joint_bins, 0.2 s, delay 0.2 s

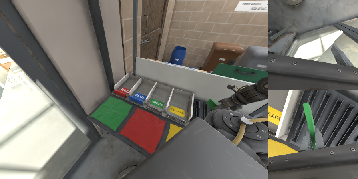R joints 79 130 -93 110 -60 1 -87, 130 -713 142, 26 -11 -96, -38 -93 1, 11. L joints -9 129 18 129 -67 33 146, 355 436 335, 0 0 -100, 0 100 0, 110. Torso joints 799. Base. Head -32 43. Camera 121 -43 644, 62 -38 -68, -52 -85 0

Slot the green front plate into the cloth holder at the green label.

125 115 133 147 127 122 136 1 128 128 128 128 128 128 128 255 128 128 128 128 128 128
